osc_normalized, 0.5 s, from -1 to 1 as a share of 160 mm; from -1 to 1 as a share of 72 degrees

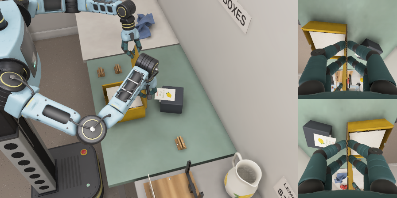R 529 -121 229, 3 26 -97, -100 9 -1, 0, tips 18 -7 130, 19 7 131, -19 7 130, -19 -7 131. L 530 130 230, 3 -25 -97, 100 9 1, 0, tips 19 5 131, 19 -9 131, -19 -8 131, -19 6 130. Base. Camera 349 -856 1107, 16 61 -78, 97 -26 0

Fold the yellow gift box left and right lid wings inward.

[-0.117, 0.050, 0.000, 0.006, -0.006, -0.380, 1.00, 0.000, 0.000, 0.000, 0.000, 0.000, 0.000, 0.000, 0.000, 0.000, 0.000, 0.000, 0.000, -0.115, -0.049, 0.001, -0.005, -0.004, 0.383, 1.00, 0.000, 0.000, 0.000, 0.000, 0.000, 0.000, 0.000, 0.000, 0.000, 0.000, 0.000, 0.000, 0.000, 0.000, 0.000]
